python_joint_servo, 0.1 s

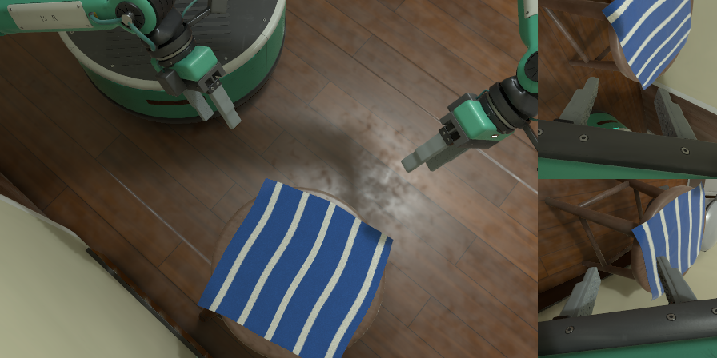R joints 33 10 -68 106 12 -76 117, 494 129 554, 49 39 -78, 49 62 62, 65. L joints 26 60 -31 81 105 -66 13, 603 435 574, 27 -63 -73, 19 -70 68, 65. Torso joints 396. Camera 831 187 1299, -29 2 -96, 7 100 0
right.servo_j([0.570, 0.168, -1.195, 1.848, 0.207, -1.320, 2.039])
right.gripper.move(0.065)
left.servo_j([0.457, 1.044, -0.549, 1.405, 1.826, -1.144, 0.219])
left.gripper.move(0.065)
torso.move(0.396)

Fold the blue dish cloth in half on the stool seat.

right.servo_j([0.490, 0.147, -1.205, 1.787, 0.000, -1.151, 2.166])
left.servo_j([0.463, 0.953, -0.507, 1.233, 1.912, -1.156, 0.090])
